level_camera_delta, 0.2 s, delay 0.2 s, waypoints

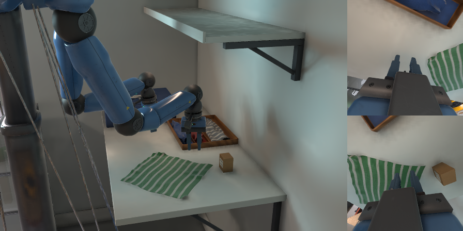R 76 631 1327, 4 100 1, 99 -3 -10, 29. L -105 625 1515, 7 100 2, 39 -1 -92, 30. Base. Camera 709, 0 35 94, 100 1 0

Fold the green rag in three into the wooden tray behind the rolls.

R520505490499467502500 L505505475501522503500 B500500500
